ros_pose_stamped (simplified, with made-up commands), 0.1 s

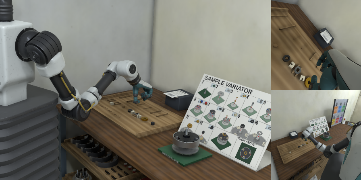R 570 -267 86, 1 -11 -99, 99 -15 3, 17, tips 17 25 107, 17 69 107, 7 44 74, -10 40 66, -21 39 60. Base. Camera -962 -1199 761, 80 51 -32, 55 -84 4
pose: {position: {x: 0.5704, y: -0.2666, z: 0.0862}, orientation: {x: 0.759, y: 0.649, z: -0.032, w: 0.045}}
gripper: {position: 0.0169}
thumb: {thumb_x: 0.0167, thumb_y: 0.0248, thumb_z: 0.1066}
index: {index_x: 0.0171, index_y: 0.0695, index_z: 0.1073}
middle: {middle_x: 0.0065, middle_y: 0.0438, middle_z: 0.0738}
ring: {ring_x: -0.0098, ring_y: 0.0401, ring_z: 0.0659}
little: {little_x: -0.0213, little_y: 0.0391, little_z: 0.0597}
base: {forward: 0.0000, left: 0.0000, turn_left: 0.000}

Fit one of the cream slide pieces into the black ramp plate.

pose: {position: {x: 0.5722, y: -0.2548, z: 0.0855}, orientation: {x: 0.761, y: 0.645, z: -0.041, w: 0.052}}
gripper: {position: 0.0171}
thumb: {thumb_x: 0.0167, thumb_y: 0.0246, thumb_z: 0.1067}
index: {index_x: 0.0163, index_y: 0.0696, index_z: 0.1074}
middle: {middle_x: 0.0066, middle_y: 0.0438, middle_z: 0.0740}
little: {little_x: -0.0210, little_y: 0.0391, little_z: 0.0598}
